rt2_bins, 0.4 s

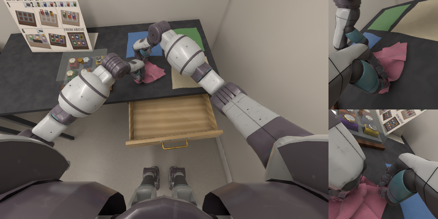R 723 132 880, 1 0 -100, 50 86 1, 0, tips 22 52 150, 30 71 154, 6 69 153. L 591 143 867, 2 -1 -100, -94 34 -2, 0, tips 21 -50 152, 29 -69 155, 6 -66 152. Base. Head 0 66. Camera 92 0 1522, 41 0 -91, 0 -100 0

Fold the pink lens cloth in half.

0 128 128 128 128 128 128 255 128 128 128 128 128 128 128 128 128 128 128 139 128 128 128 255 128 128 128 128 128 128 128 128 128 128 128 128 128 128
